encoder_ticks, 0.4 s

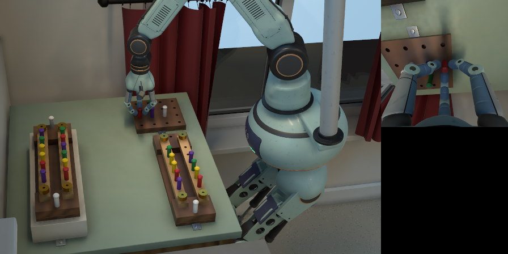R joints 14 24 115 4 32 19, 406 -105 56, 0 0 -100, 81 -58 0, 19, tips 0 -17 146, 15 9 146, -15 9 146. Torso joints 242. Base. Camera 659 1476 1155, -21 -78 -59, -97 22 5
2204,2319,3354,2095,2417,2261,19,0,-17,146,15,9,146,-15,9,146,242,0,0,2048

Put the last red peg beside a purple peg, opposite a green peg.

2204,2324,3355,2095,2411,2260,8,0,-11,146,9,5,146,-11,6,146,242,0,0,2048
